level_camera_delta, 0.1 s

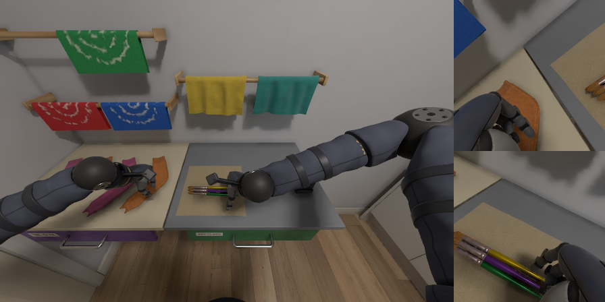R 5 464 324, -26 97 1, 0 -1 100, 55, tips 15 -2 124, 15 93 125, 7 44 74, -10 40 66, -21 39 59. L -268 439 330, 1 100 0, 0 0 -100, 11, tips 15 -28 124, 15 -65 125, 6 -43 74, -10 -40 66, -21 -39 59. Base. Head 0 39. Camera 1316, 0 63 78, 100 0 0

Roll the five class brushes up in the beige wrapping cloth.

R501501497499500500484t500512500i500486500m500500500r500501500l499500499 L510502497500500497502t500501500i500498500m500500500r500500500l500500500 B500500500
